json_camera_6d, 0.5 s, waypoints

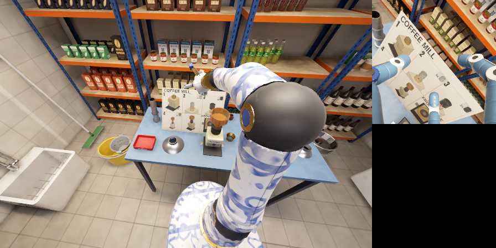R 46 -209 711, -29 -18 94, 93 -26 24, 79, tips 0 -48 147, 41 24 147, -41 24 147. Base. Camera 753, 0 -67 -74
{"arm": {"position": [0.046, -0.209, 0.711], "rotation": [-0.206, -0.948, -0.243, 0.935, -0.264, 0.238], "gripper": 0.079, "thumb": [0.000, -0.048, 0.147], "index": [0.041, 0.024, 0.147], "middle": [-0.041, 0.024, 0.147]}, "base": [0.000, 0.000, 0.000]}

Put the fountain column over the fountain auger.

{"arm": {"position": [0.047, -0.209, 0.710], "rotation": [-0.206, -0.948, -0.243, 0.935, -0.264, 0.238], "gripper": 0.079, "thumb": [0.000, -0.047, 0.147], "index": [0.041, 0.024, 0.147], "middle": [-0.041, 0.024, 0.147]}, "base": [0.022, 0.124, 0.000]}
